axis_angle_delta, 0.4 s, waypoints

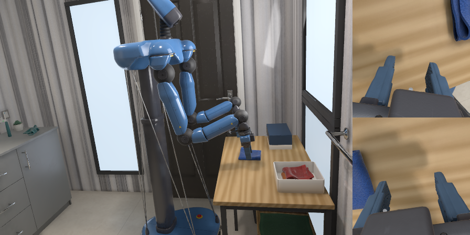R 487 -112 88, 13 8 -99, 4 -100 -8, 64. L 406 222 82, 14 -24 -96, -38 -91 17, 45. Base. Camera 639 -1604 712, -34 91 -25, 94 32 -11

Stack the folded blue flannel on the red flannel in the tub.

right position: -1.3 10.7 -3.0; rotation: 0.67 0.75 0.03 10.9
left position: 0.0 0.0 0.0
base: 0.0 0.0 0.0
